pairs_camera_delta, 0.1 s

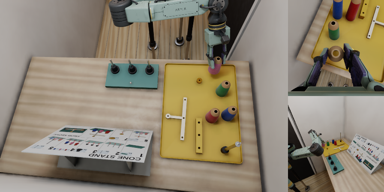R 317 -150 895, 22 78 59, -97 25 2, 41. Base. Camera 938, -11 -36 -93

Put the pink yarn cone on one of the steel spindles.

position x=-48 y=-9 z=-15 rotation rx=+0.4 ry=+1.4 rz=+3.7 grip=-16 | base forward=+0 left=+0 turn_left=+0.0
